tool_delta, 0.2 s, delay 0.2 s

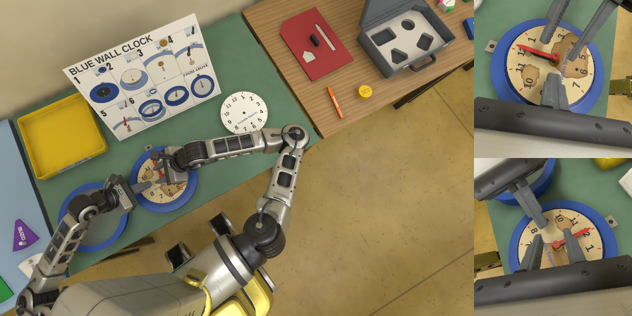R -257 878 158, -69 70 -17, -24 0 97, 34. L -299 902 127, 58 71 41, 58 0 -81, 0. Base. Camera 961, 0 97 24, 100 0 0

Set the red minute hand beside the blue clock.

R493500507500500500500 L496499504500500500500 B500500500
